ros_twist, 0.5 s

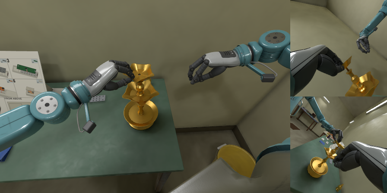R 376 -352 252, 24 43 -87, 42 76 50, 0, tips 13 43 123, 22 50 126, 4 53 125. L 458 -147 284, 22 -80 -56, -15 54 -83, 0, tips 16 -39 123, 20 -52 125, 6 -51 125. Base. Head -28 49. Camera 141 -36 572, 58 -31 -75, -46 -89 0

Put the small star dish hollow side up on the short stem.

right_twist: {linear: {x: 0.000, y: 0.000, z: 0.000}, angular: {x: 0.00, y: 0.00, z: 0.00}}
right_gripper: {position: 0.000}
right_thumb: {thumb_x: 0.001, thumb_y: 0.003, thumb_z: 0.001}
right_index: {index_x: 0.000, index_y: 0.000, index_z: 0.000}
right_middle: {middle_x: 0.000, middle_y: 0.000, middle_z: 0.000}
left_twist: {linear: {x: 0.003, y: -0.001, z: -0.006}, angular: {x: 0.00, y: 0.00, z: 0.00}}
left_gripper: {position: 0.000}
left_thumb: {thumb_x: 0.000, thumb_y: 0.000, thumb_z: 0.000}
left_index: {index_x: 0.000, index_y: 0.000, index_z: 0.000}
left_middle: {middle_x: 0.000, middle_y: 0.000, middle_z: 0.000}
cmd_vel: {linear: {x: 0.000, y: 0.000}, angular: {z: 0.000}}
head: {pan: 0.00, tilt: 0.00}
